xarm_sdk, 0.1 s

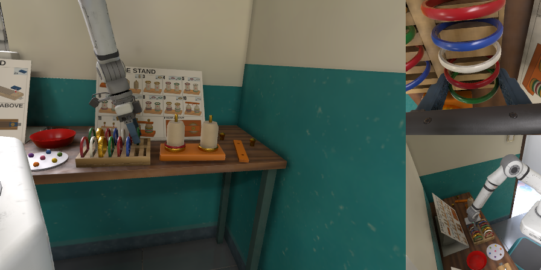R 471 376 49, 27 -15 -95, 48 88 0, 67. Base. Camera 164 -290 302, 64 70 -32, 75 -66 7
arm.set_servo_cartesian([471.5, 376.4, 48.8, -179.8, 18.1, 151.4])
arm.set_gripper_position(519)
base.move(0.0, 0.0, 0.0)

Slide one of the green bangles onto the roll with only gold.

arm.set_servo_cartesian([471.6, 376.1, 80.7, -179.9, 18.0, 151.4])
arm.set_gripper_position(488)
base.move(-0.2, 0.0, 0.0)
